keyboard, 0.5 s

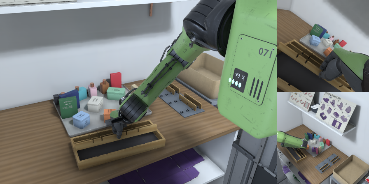R -65 600 762, -2 100 9, -40 -9 91, 0, tips 15 39 125, 21 54 126, 5 54 127, -10 40 66. Base. Camera 662, 1 48 88, 100 -2 0

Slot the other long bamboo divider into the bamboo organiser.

> f2 s1 x1
